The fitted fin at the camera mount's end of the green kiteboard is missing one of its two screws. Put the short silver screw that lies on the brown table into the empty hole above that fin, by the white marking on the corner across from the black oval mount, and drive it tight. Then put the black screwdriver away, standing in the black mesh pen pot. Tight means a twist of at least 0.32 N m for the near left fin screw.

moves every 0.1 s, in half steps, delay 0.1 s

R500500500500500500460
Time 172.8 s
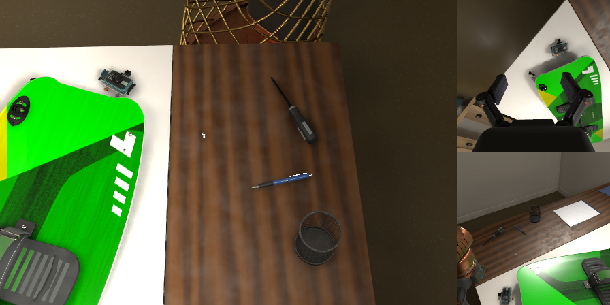C562 R410701462500600500572500431096e449615501

R511508488498510499460
R530518473498528499460
R551528456496546499460
R566538442494560498460
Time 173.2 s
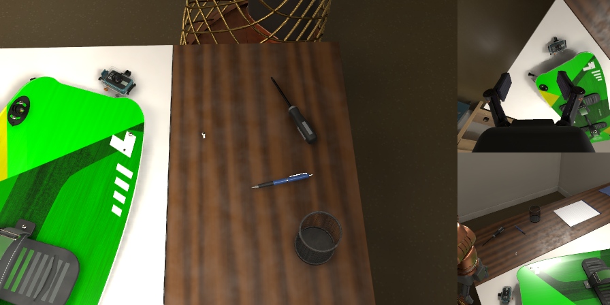C562 R414704459500600499562499422080e450616499

R575544434494568495460
R577546430492570494462
R579544432493570492500
R577542430492570491500
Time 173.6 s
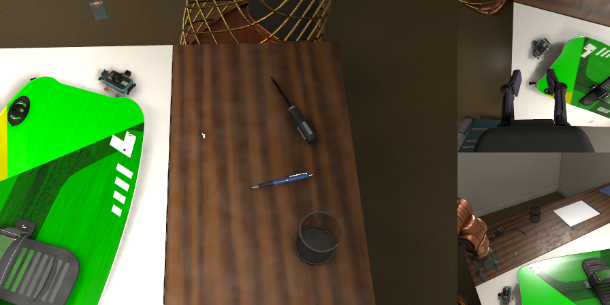C562 R430713445502600494518494402043e460620490

R577544430492570491500
R576544432493570490500
R576546432493570490500
R576546432494570488500
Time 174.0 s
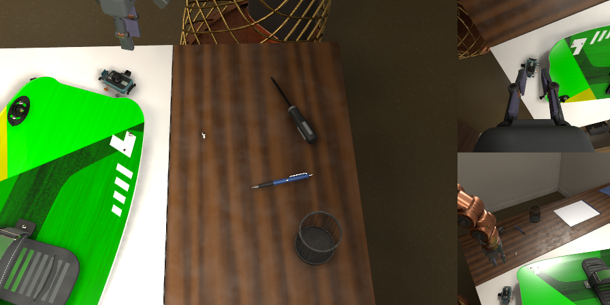C562 R446722430504599489468491406028e470626481

R578546433494570488500
R576548432494570488500
R573550432492570487500
R573552432494568485500
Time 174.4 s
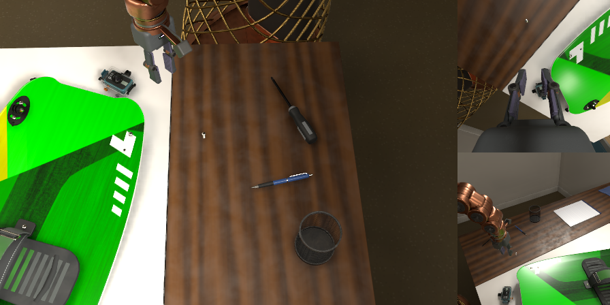C562 R462733417505599484425493434028e481635471

R571558436495560486500
R564564441494548488500
R552572454496530492500
R536572469
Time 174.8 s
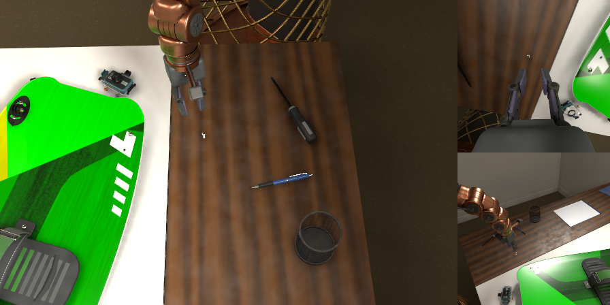C562 R477746404506598480405500468028e488646463

R522560481497502498500
R511542488496500499500
R503520492
hold
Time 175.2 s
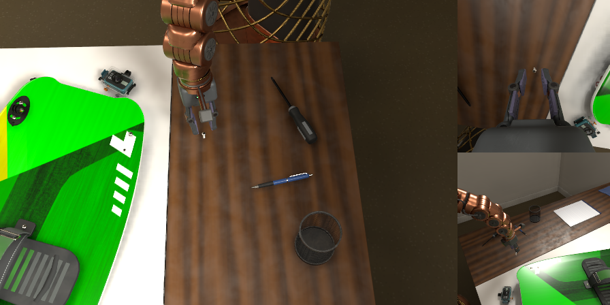C562 R481757400507598479404500471028e489656458

hold
hold
hold
R500506500500500500490
R500514500
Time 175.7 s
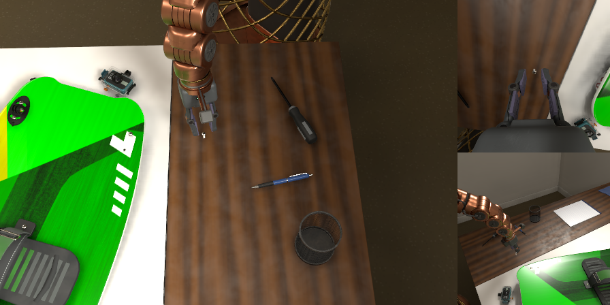C562 R481758400506597478404500471028e489657457

R498522499
R498526499
R500526500
R500520500
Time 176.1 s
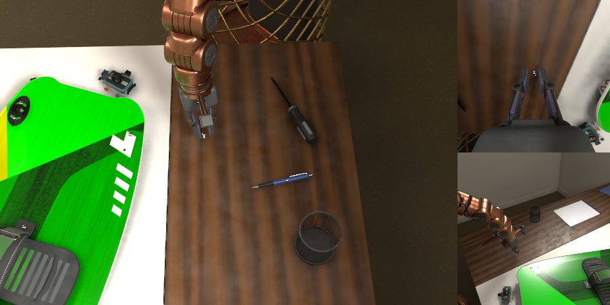C562 R481762400507597479404500471018e489660456

R500512500
R499508502
hold
R500500500
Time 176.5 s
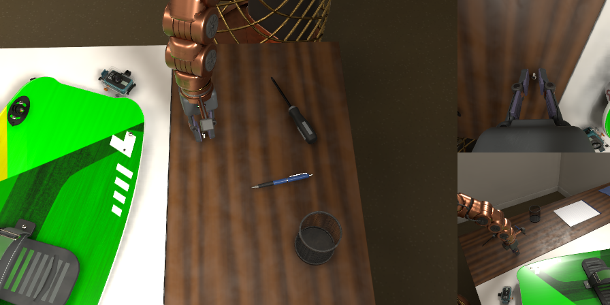C562 R481765400507597478404500471018e488662455

hold
hold
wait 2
R498500499500500500481
hold
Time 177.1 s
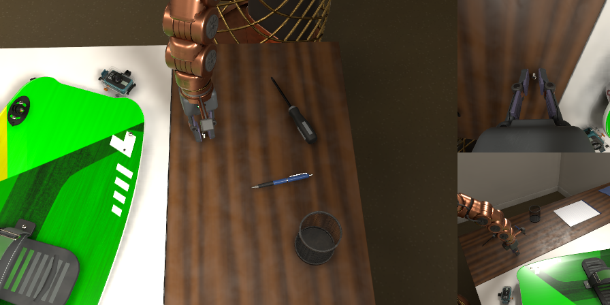C562 R481765400506597478404500471018e488662455

hold
hold
hold
hold
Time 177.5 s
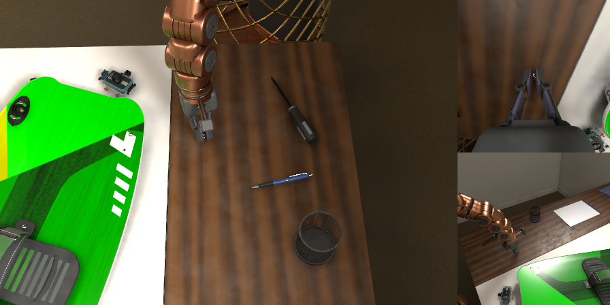C562 R481765400506597479404500471009e488662455

hold
hold
R499494502
R499482502e500484503
R500466500e500468500
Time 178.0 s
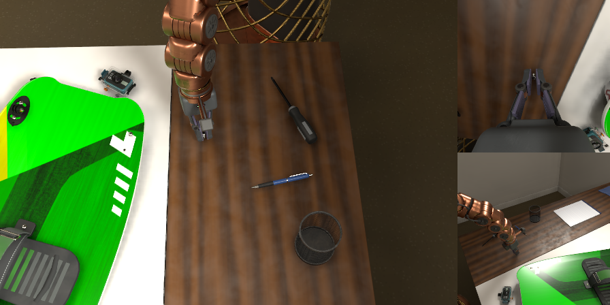C562 R481764400506597478404500471008e488662456

R500454500e500456500
R502452501e502456501
R500458500e500462500
R500462500e498464499
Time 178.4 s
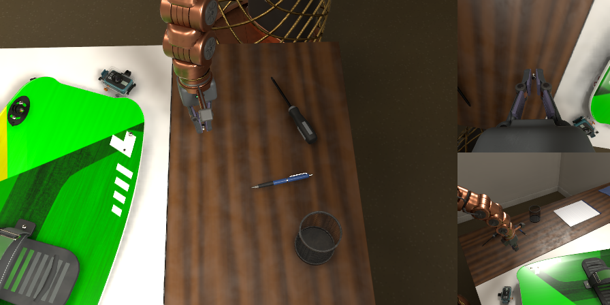C562 R481755400506597478404500471008e489654456

R500464500e498462499
R500470500e498466496
R500486500
hold
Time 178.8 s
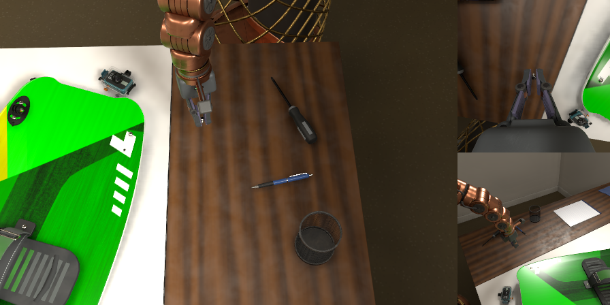C562 R481748400507597479404500471008e488646456

hold
hold
hold
hold
R494478498503502500500
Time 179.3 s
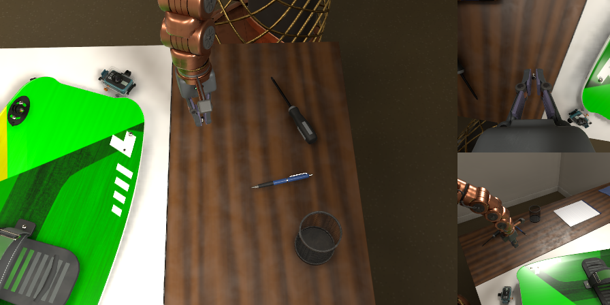C562 R481748400506597478404500471008e488645456

R482460494504506498500
R453462482506508499500
R426480475507510498500
R410490467507510498500
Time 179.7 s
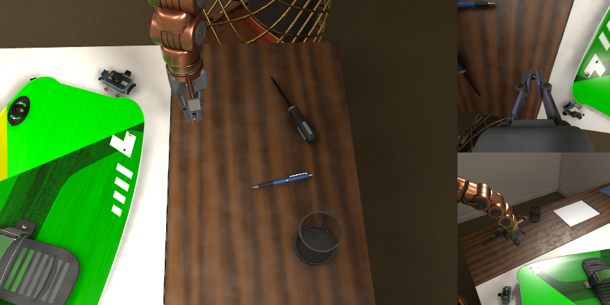C562 R474742397505598482403501475008e484643456

R407498468507510498500
R407506468507512498500
R407508468504512498500
R410510467504510498500
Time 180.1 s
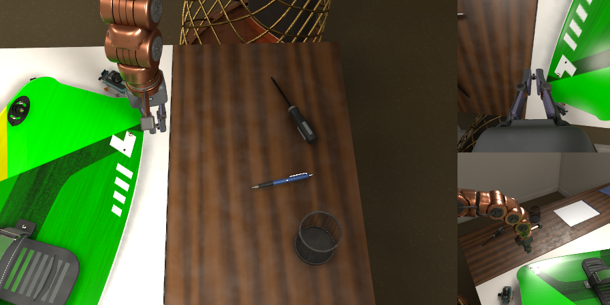C562 R455741390505599487401503483008e465651451

R414514471506510499500e446562472
R432530481504510501500e467556470
R458544493504508501500e486552479
R478540496503506502500e495542486
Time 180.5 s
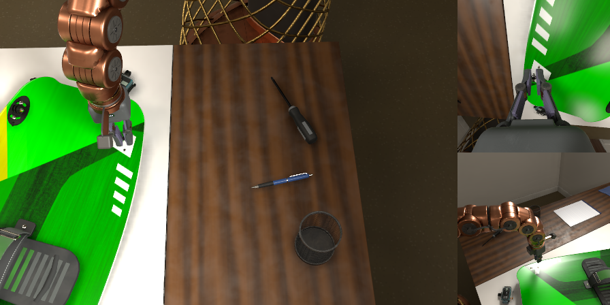C562 R439745385506599491401505490008e452664446

R496530502e500524493
R503514502
R502504501
hold
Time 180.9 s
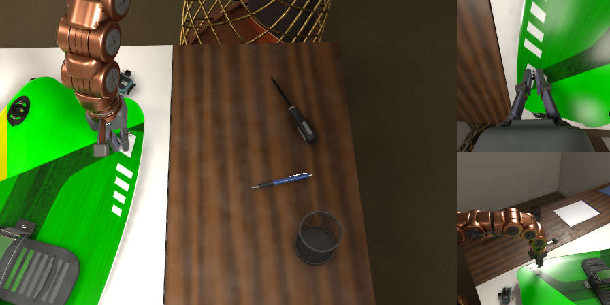C562 R438750385505600492400504492008e452670444

hold
R503498500
hold
R500500500
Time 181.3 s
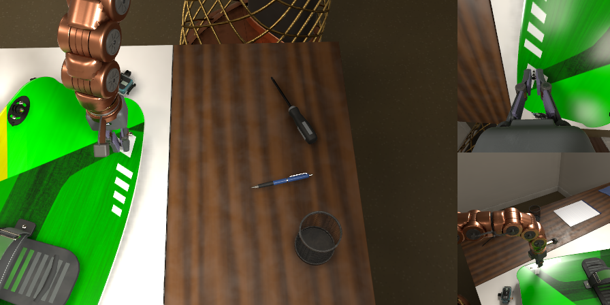C562 R438750385505600492400504492008e452670444

R500500500
hold
hold
hold
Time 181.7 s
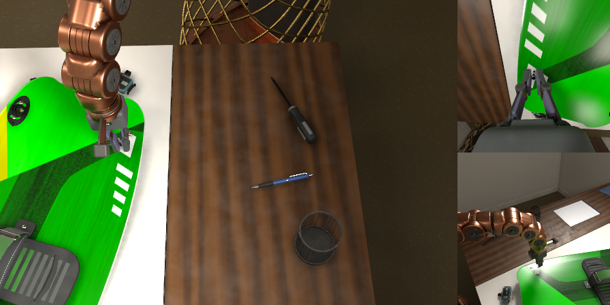C562 R438750385505600492400504492008e452670444

R500506500
R498512499
R498512499
R498506499
R500502500
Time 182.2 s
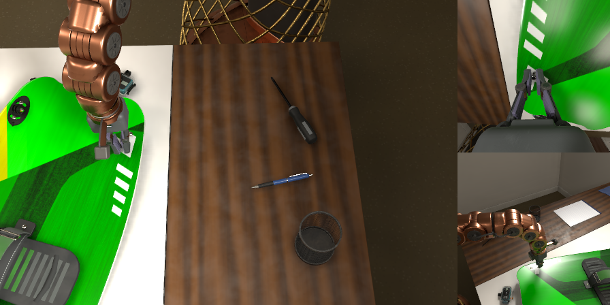C562 R438752385505600492400504492008e452672444

hold
hold
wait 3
R499500502
R497500500
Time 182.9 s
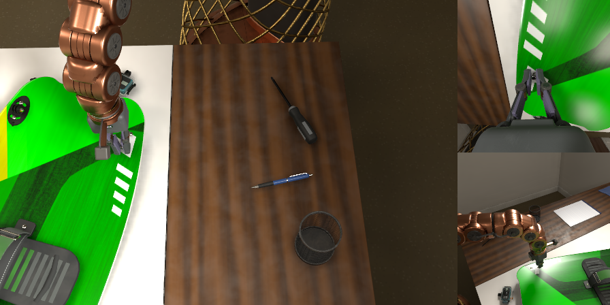C562 R438753385505600492400504492008e452672444

hold
hold
hold
R502500501
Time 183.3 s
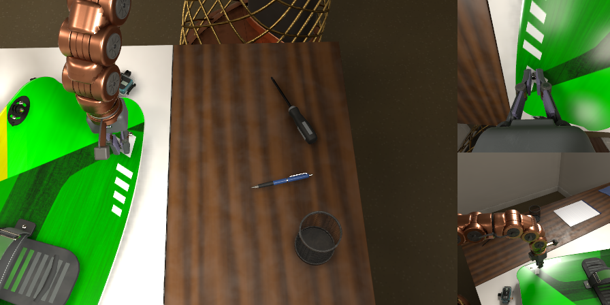C562 R438753385505600492400504492008e452672444

hold
hold
hold
R500502500
R500504500
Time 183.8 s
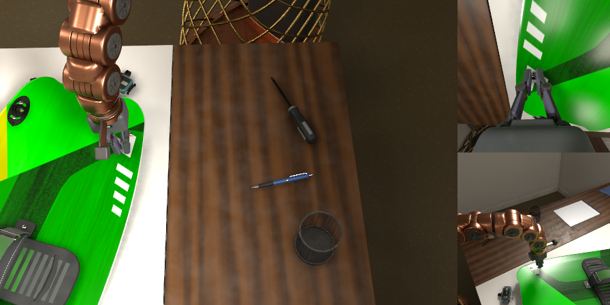C562 R438753385505600492400504492008e452672444

R500506500
R500506500
hold
R500504500
hold
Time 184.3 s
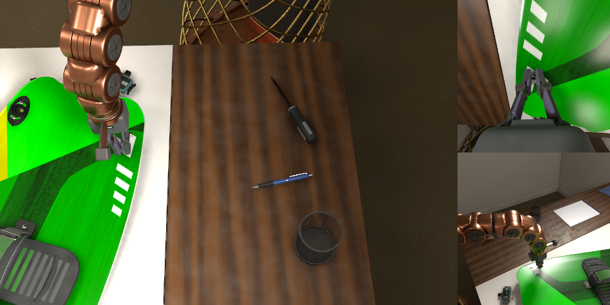C562 R438753385505600492400504492008e452672444

hold
R500500500
R500496500
R498494499
R498494499
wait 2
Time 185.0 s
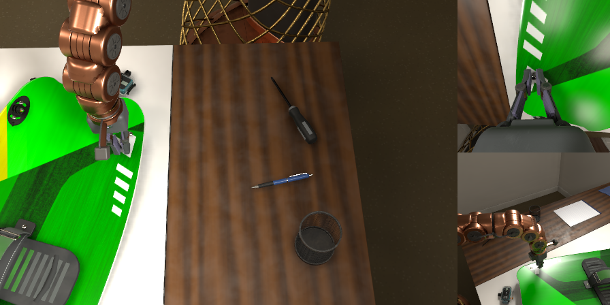C562 R438753385505600492400504492008e452672444

hold
R500502500
R502504501
R500506503
R499506502
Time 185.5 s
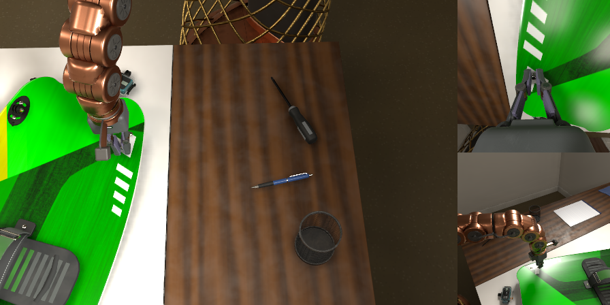C562 R438753385505600492400504492008e452672444

hold
R500504500
hold
hold
R500500500
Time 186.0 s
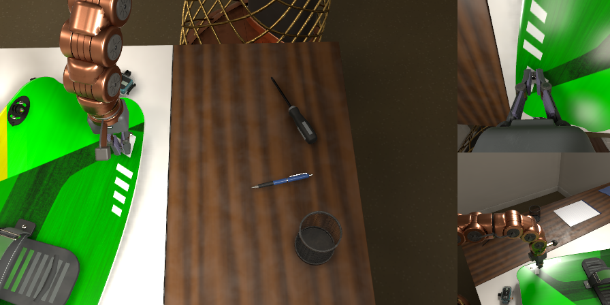C562 R438753385505600492400504492008e452672444

R500494500
R498492499
R498494499
R500498500
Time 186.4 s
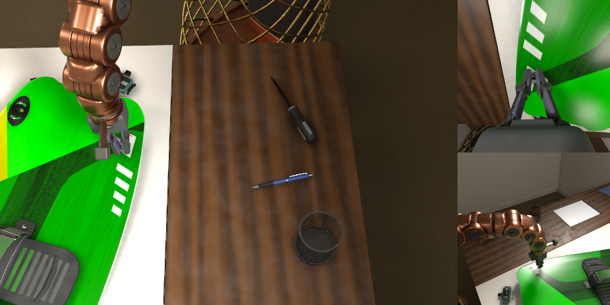C562 R438753385505600492400504492008e452672444

hold
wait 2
R500502500
R500504500
R500506500
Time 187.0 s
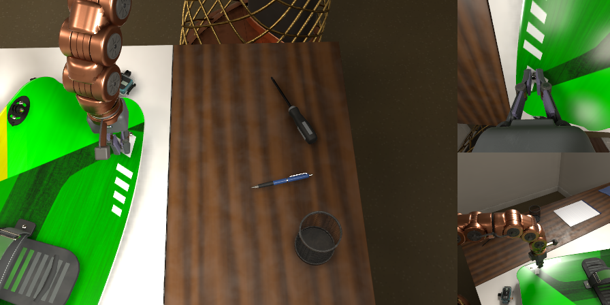C562 R438753385505600492400504492008e452672444

R502506501
hold
hold
R500500500
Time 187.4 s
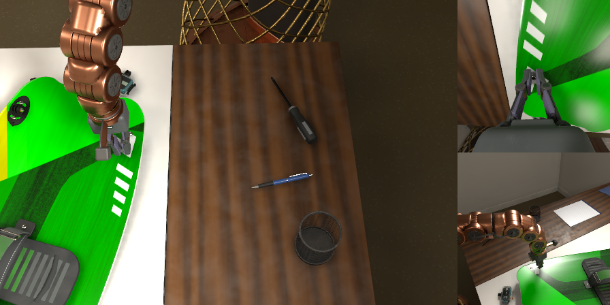C562 R438753385505600491400504492008e452672444

R500496500
R500494500
R500494500
hold
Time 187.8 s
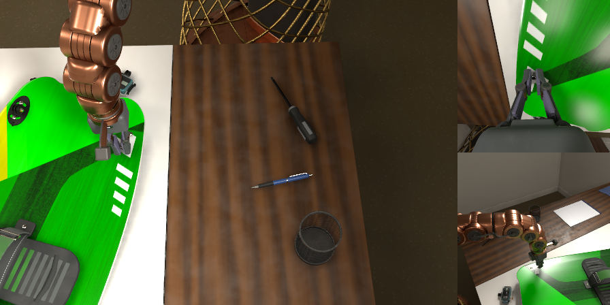C562 R438753385505600492400504492008e452672444

hold
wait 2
R497500500
hold
hold
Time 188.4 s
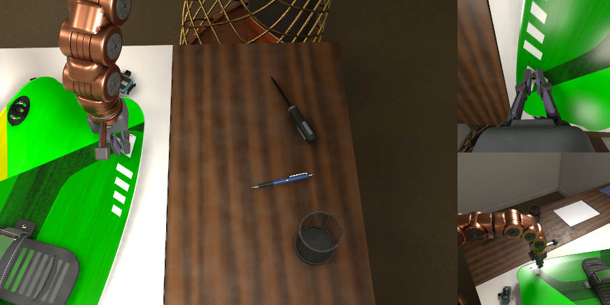C562 R438753385505600492400504492008e452672444

hold
R500502500
R502504501
R500506503
R499506502
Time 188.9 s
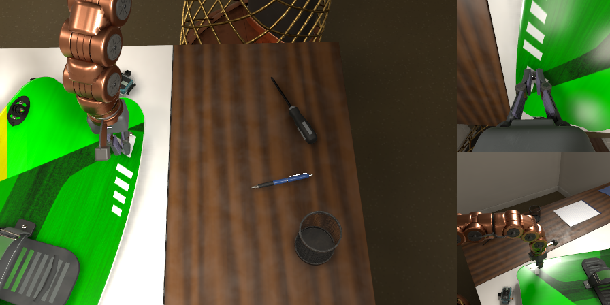C562 R438753385505600492400504492008e452672444

hold
R500504500
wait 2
R500500500
R500496500
R498494499
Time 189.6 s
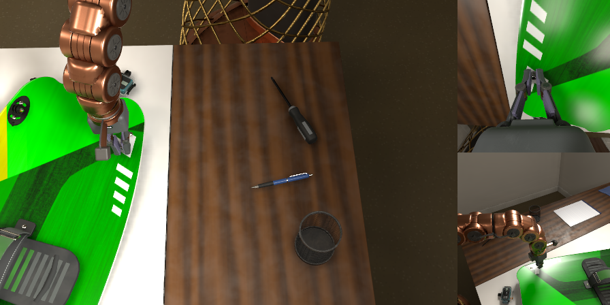C562 R438753385505600492400504492008e452672444

R498494499
hold
hold
hold
